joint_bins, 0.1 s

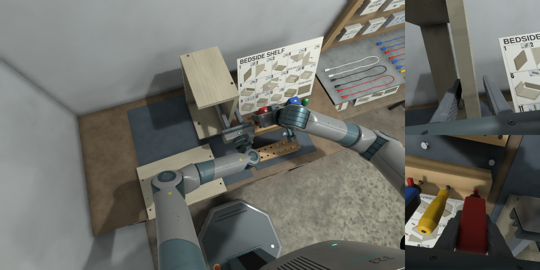R joints 33 34 -51 121 24 -96 57, 581 -179 1008, 47 0 -88, -2 100 -1, 42. L joints 47 8 -101 86 -44 -89 -74, 670 -52 1030, 100 0 0, 0 -100 0, 45. Torso joints 928. Base. Camera 292 183 1810, 33 -11 -94, -31 -95 0

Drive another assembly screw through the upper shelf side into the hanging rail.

128 128 128 128 128 128 128 62 129 127 129 123 129 132 130 89 128 128 128 128
